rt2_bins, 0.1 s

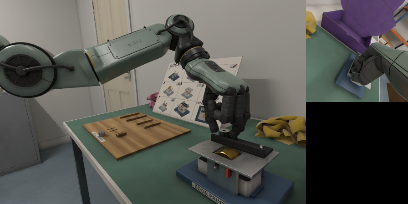R 685 -406 100, -2 1 -100, -15 -99 -1, 14, tips 19 33 149, 20 81 150, 8 53 88, -13 48 79. Camera 310 -566 251, 68 70 -20, 71 -70 -7

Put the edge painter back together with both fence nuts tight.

0 127 134 134 128 129 133 218 128 125 128 128 130 128 128 128 128 128 128 128
